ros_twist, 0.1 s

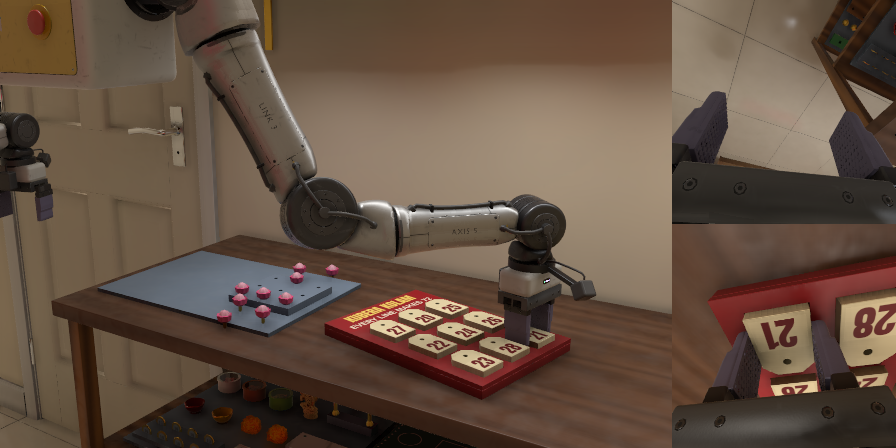R 293 -651 35, 0 -1 -100, -97 26 0, 47. L 180 400 118, 0 0 -100, 22 -98 0, 94. Camera -797 -981 499, 82 51 -26, 53 -85 -1

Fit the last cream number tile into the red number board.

right_twist: {linear: {x: 0.000, y: 0.000, z: 0.000}, angular: {x: 0.00, y: 0.00, z: 0.00}}
right_gripper: {position: 0.062}
left_twist: {linear: {x: 0.000, y: 0.000, z: 0.000}, angular: {x: 0.00, y: 0.00, z: 0.00}}
left_gripper: {position: 0.094}
